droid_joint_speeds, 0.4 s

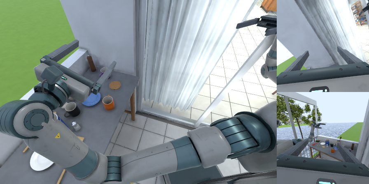R joints 63 34 -10 118 -58 72 2, 454 -100 1437, -9 99 -7, 98 7 -19, 128. L joints 3 70 72 97 -64 88 -41, 396 622 1448, 85 -52 -8, -50 -77 -39, 128. Torso joints 765. Base. Camera 10 571 1693, 61 -16 -77, -25 -97 1

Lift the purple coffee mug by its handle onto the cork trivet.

[0.00, 0.00, 0.00, 0.00, 0.00, 0.00, 0.00, 0.00, 0.00, 0.00, 0.00, 0.00, 0.00, 0.00, 0.00, 0.00, 0.000, 0.010, 0.140, -0.147]
